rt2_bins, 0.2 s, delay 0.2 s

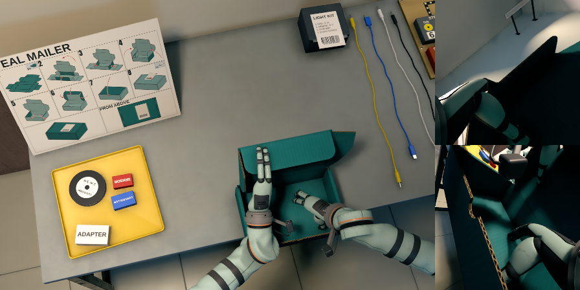R 467 -84 813, 2 1 -100, 89 46 3, 81, tips 14 -7 102, 18 89 104, 4 90 105. L 579 27 981, 95 -19 -24, -23 5 -97, 81, tips 13 11 103, 18 -87 104, 3 -89 105. Base. Camera 219 216 2143, 34 -8 -94, -23 -97 0

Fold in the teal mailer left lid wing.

0 128 128 128 128 128 128 0 128 128 128 128 128 128 128 128 128 116 128 145 128 128 128 2 128 128 128 128 129 128 128 128 128 128 128 128
